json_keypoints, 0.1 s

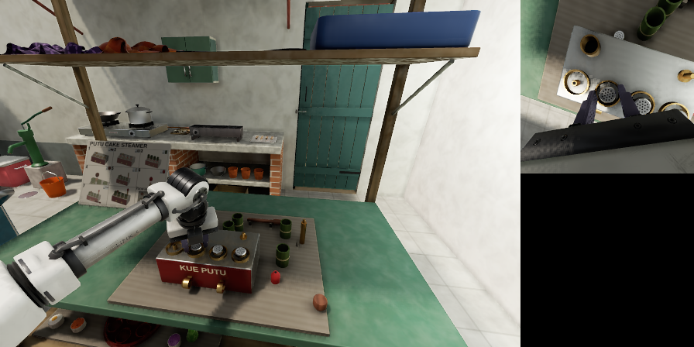R 623 352 126, 24 23 -94, 68 -74 0, 38. Base. Head 20 24. Camera 257 32 540, 86 31 -41, 34 -94 0
{"arm": {"points": [593.9, 324.4, 238.8, 603.6, 372.9, 125.7, 642.6, 330.3, 125.6]}, "base": [0.0, 0.0, 0.000], "head": [0.351, 0.421]}

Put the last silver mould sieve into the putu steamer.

{"arm": {"points": [597.3, 325.7, 252.4, 603.4, 375.8, 138.8, 647.2, 328.0, 138.6]}, "base": [-0.1, -0.1, 0.000]}
